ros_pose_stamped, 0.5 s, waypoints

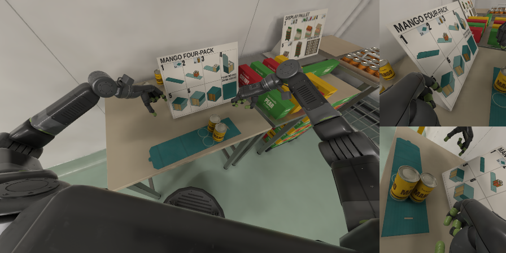R 546 -140 93, -1 5 -100, -4 100 5, 17, tips 17 25 106, 17 70 108, 6 44 75, -10 40 66, -21 39 60. L 443 230 138, -10 -51 -85, -98 19 0, 56, tips 15 2 125, 15 -95 126, 6 -44 74, -10 -40 66, -22 -39 59. Base. Head 12 54. Camera 82 16 556, 55 12 -83, 20 -98 -1
right_pose: {position: {x: 0.5462, y: -0.1404, z: 0.0933}, orientation: {x: 0.018, y: -1.000, z: -0.023, w: 0.004}}
right_gripper: {position: 0.0171}
right_thumb: {thumb_x: 0.0168, thumb_y: 0.0246, thumb_z: 0.1065}
right_index: {index_x: 0.0170, index_y: 0.0698, index_z: 0.1077}
right_middle: {middle_x: 0.0062, middle_y: 0.0436, middle_z: 0.0748}
right_ring: {ring_x: -0.0098, ring_y: 0.0402, ring_z: 0.0664}
right_little: {little_x: -0.0215, little_y: 0.0391, little_z: 0.0600}
left_pose: {position: {x: 0.4427, y: 0.2296, z: 0.1376}, orientation: {x: 0.612, y: -0.743, z: 0.175, w: 0.208}}
left_gripper: {position: 0.0556}
left_thumb: {thumb_x: 0.0149, thumb_y: 0.0015, thumb_z: 0.1246}
left_index: {index_x: 0.0149, index_y: -0.0945, index_z: 0.1257}
left_middle: {middle_x: 0.0064, middle_y: -0.0437, middle_z: 0.0737}
left_ring: {ring_x: -0.0098, ring_y: -0.0403, ring_z: 0.0660}
left_little: {little_x: -0.0216, little_y: -0.0388, little_z: 0.0593}
base: {forward: 0.0000, left: 0.0000, turn_left: 0.000}
head: {pan: 0.202, tilt: 0.936}

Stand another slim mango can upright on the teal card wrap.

right_pose: {position: {x: 0.5466, y: -0.1403, z: 0.0931}, orientation: {x: 0.018, y: -1.000, z: -0.022, w: 0.004}}
right_gripper: {position: 0.0173}
right_thumb: {thumb_x: 0.0170, thumb_y: 0.0237, thumb_z: 0.1056}
right_index: {index_x: 0.0164, index_y: 0.0693, index_z: 0.1077}
right_middle: {middle_x: 0.0062, middle_y: 0.0435, middle_z: 0.0751}
right_ring: {ring_x: -0.0099, ring_y: 0.0402, ring_z: 0.0670}
right_little: {little_x: -0.0213, little_y: 0.0391, little_z: 0.0601}
left_pose: {position: {x: 0.5669, y: 0.3599, z: 0.1271}, orientation: {x: 0.671, y: -0.682, z: 0.206, w: 0.208}}
left_gripper: {position: 0.0558}
left_thumb: {thumb_x: 0.0150, thumb_y: 0.0015, thumb_z: 0.1247}
left_index: {index_x: 0.0149, index_y: -0.0948, index_z: 0.1257}
left_middle: {middle_x: 0.0064, middle_y: -0.0437, middle_z: 0.0738}
left_ring: {ring_x: -0.0099, ring_y: -0.0405, ring_z: 0.0655}
left_little: {little_x: -0.0211, little_y: -0.0391, little_z: 0.0592}
